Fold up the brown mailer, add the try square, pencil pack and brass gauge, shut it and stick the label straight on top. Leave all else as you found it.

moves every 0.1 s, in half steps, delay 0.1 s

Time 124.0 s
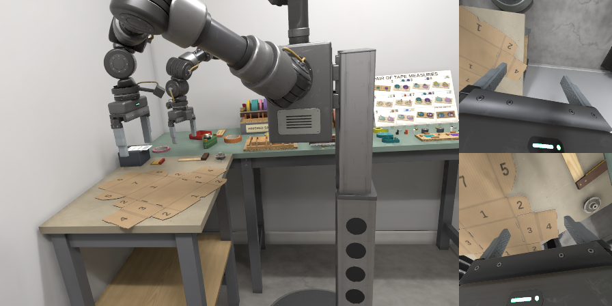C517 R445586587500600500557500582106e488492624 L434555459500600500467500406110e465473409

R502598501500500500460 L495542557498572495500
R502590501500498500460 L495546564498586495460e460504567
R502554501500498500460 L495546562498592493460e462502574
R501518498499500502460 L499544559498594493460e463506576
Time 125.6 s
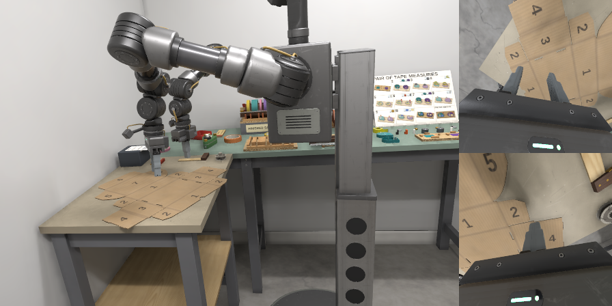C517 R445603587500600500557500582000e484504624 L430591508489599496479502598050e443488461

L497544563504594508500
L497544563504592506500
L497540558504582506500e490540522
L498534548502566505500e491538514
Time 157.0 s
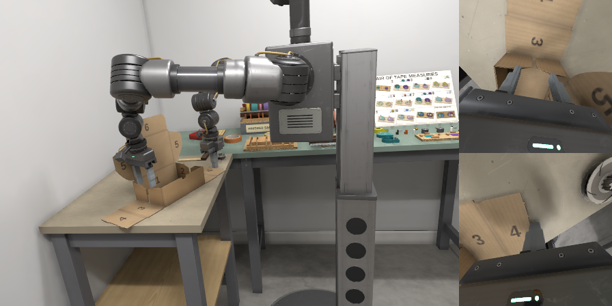C517 R474619591498600498557502582000e496522643 L419602513504600508420498560057e438509456

R486496487437502546500
R483492488432504557500e688574624 L499528497
R480482491437506554500
R480470491448506546516
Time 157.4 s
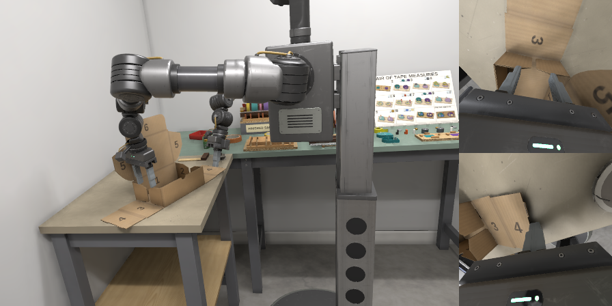C517 R473618590467585458548553570000e530534667 L419602514504600508420498560058e438509456

R476458485463506534500 L498530495
R471456475475506523540
R461458461486508516540
R455462453494510513540 L499528496
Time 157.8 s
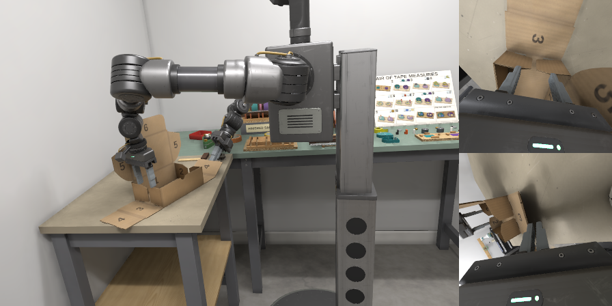C517 R469609586448563442536577552020e540539670 L419602514504600509420498560057e438509456

R451462447498512512540
R448468444501514511530
R446478443505516510500e433516468
R444486447507518509497e427518460
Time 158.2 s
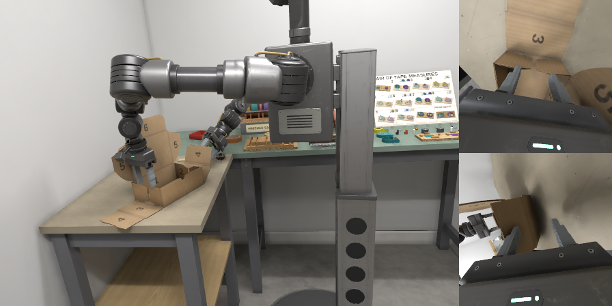C517 R460602575438557446533581548072e529543665 L419602514504600508420498560057e438509456

R444496447515520505500e410512448
R445504445523520502484e389496430
R452512449534516495500e361452407
R461518461543514487500e342410375
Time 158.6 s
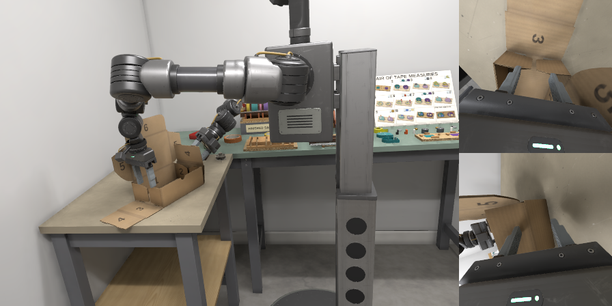C517 R449601564430561463537576553056e507541651 L419602514504600508420498560057e438509456

R463520472548512485497e346390339
R465526477557506475500
R471534486566504462500
R482540496569504454500e425428296
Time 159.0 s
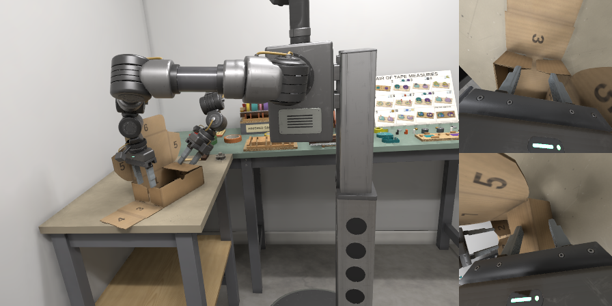C517 R444604558437577490548548573053e479521616 L419602514504600508420498560057e438509456

R494548504567504453500e454444304
R499546510559504459500e476472331
R502540513547502468460e491504374
R504530514531502477460
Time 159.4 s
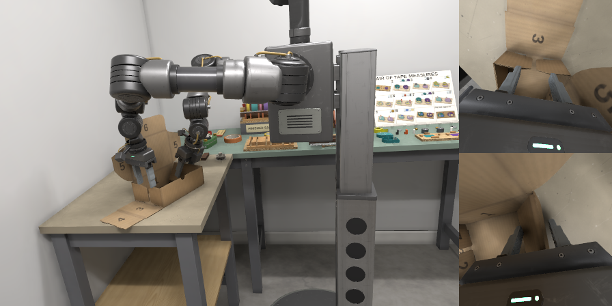C517 R443612557462588528557498582053e473515582 L419602514504600509420498560057e438509456

R504520514517500487460
R504510514506500494460
R504510514
R492504497503500499500 L494504500500500500500
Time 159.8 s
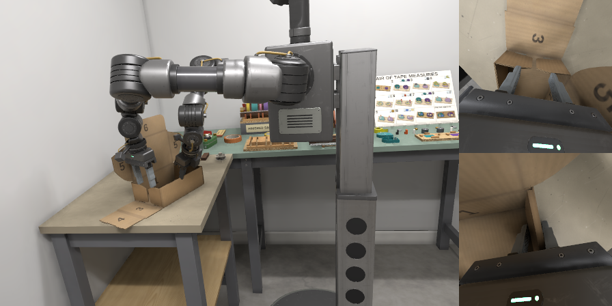C517 R444614560468588535557488582015e473515581 L419602514504600508420499560058e438509457

hold
R494506500
hold
hold
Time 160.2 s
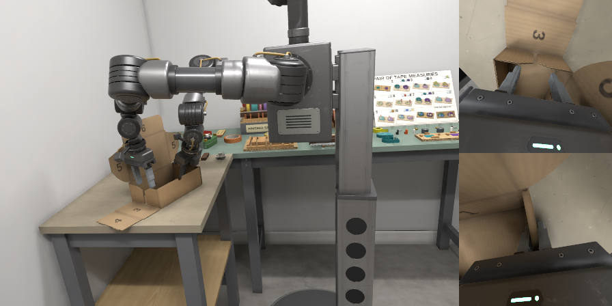C517 R443614558465588531556493583011e473515582 L418602514504600508420498560058e438509456

hold
hold
hold
R502508507510502497500 L503472499
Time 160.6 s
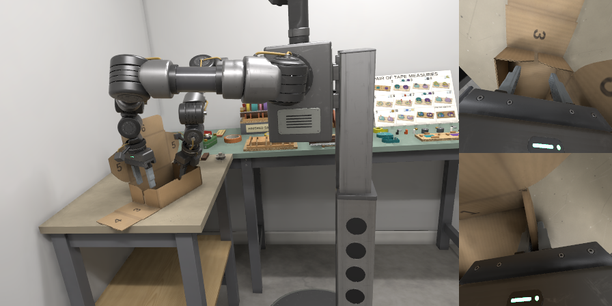C517 R443614558465588531556493583010e473515582 L418602514504600508420498560058e438509456

R501508509506504500500 L506446496
R504506514504504499500 L504452495
R510504520506502500500 L503484497
R514504528506502500500
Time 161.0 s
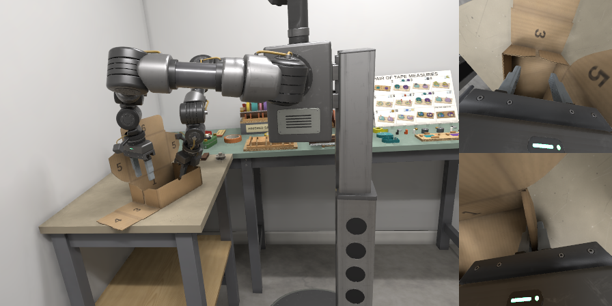C517 R443614559463589529557497582009e473514585 L419594513504600508420498560058e439504454

R517504531507500498500
R515502529
R514502522
R508502513
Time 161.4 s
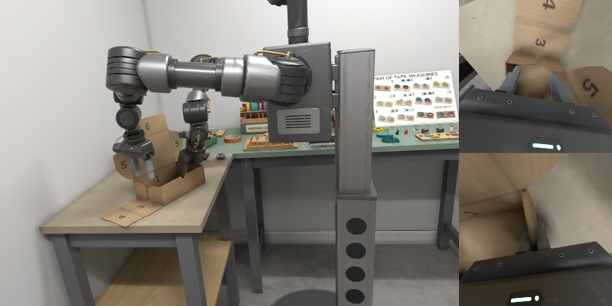C517 R446614563463588528557498582009e473514590 L419594513504600508420498560058e439504454

R504502508
hold
hold
hold
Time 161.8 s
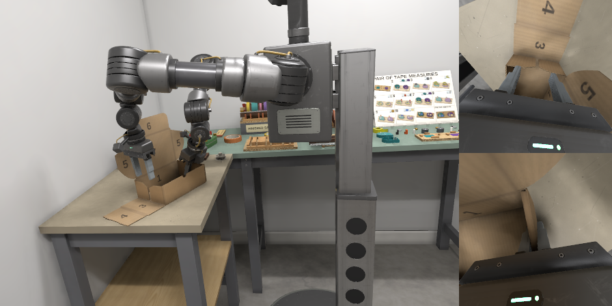C517 R447614564463588528557498582009e473514590 L419594513504600508420498560058e439504454

R504516508507500498509
R504528508
R504534508
R504542508509500499509
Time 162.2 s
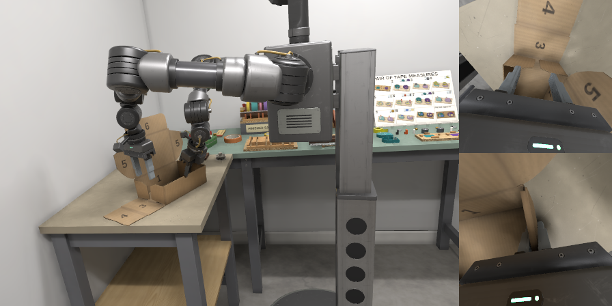C517 R447615564464589528557497582010e473515591 L419594513504600508420498560058e439504454

R503544510
R501544509509500503509
R501544511
R498544512
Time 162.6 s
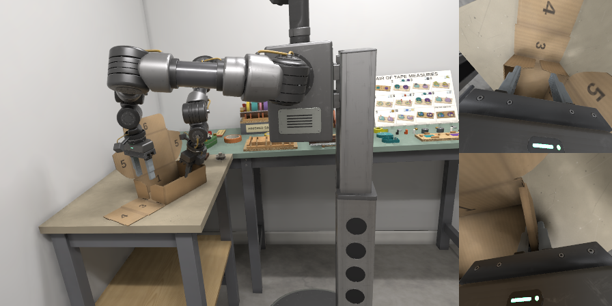C517 R448617564468591526557496582011e473516592 L420594513504600508420498560058e439504454

R498544512
R497544514
hold
R495504502500500500500 L495504502
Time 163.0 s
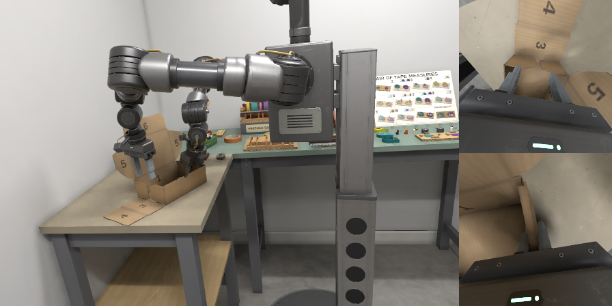C517 R448617563470592525557496582011e474516593 L420594513504600509420498560058e439504454

hold
hold
hold
hold
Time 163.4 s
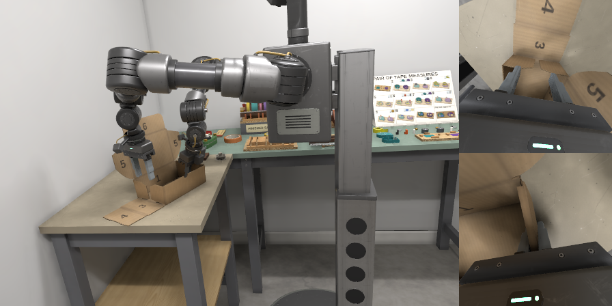C517 R447617564470592524556497582011e474516594 L419594513504600508420498560058e439504454

hold
R499504502
R499502502
R499500502
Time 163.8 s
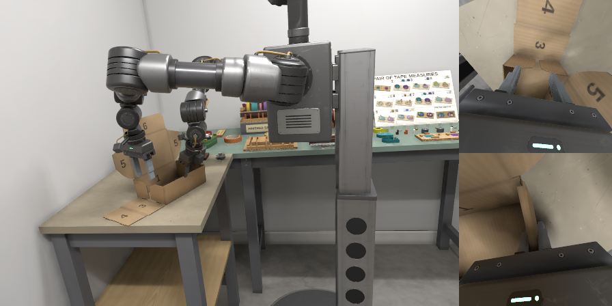C517 R447617564470592524557497582011e474516594 L419594513504600508420498560058e439504454

R499500502504500501490 L501508504500498500530
R497502501502500501500 L500522517499494497500
L498534523499492496500
L499536516
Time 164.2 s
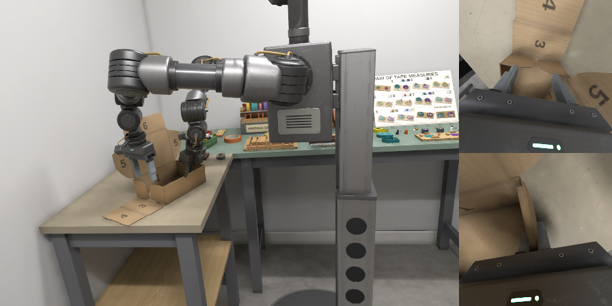C517 R447617563469592523557498582009e474516595 L419598516506600508418500557084e439507458

R499498504506500502515 L499530504500498500488
R497492503507500511500 L503524499
R494486504509500518500 L503524499500500500470
R495484502509500516500 L502528501
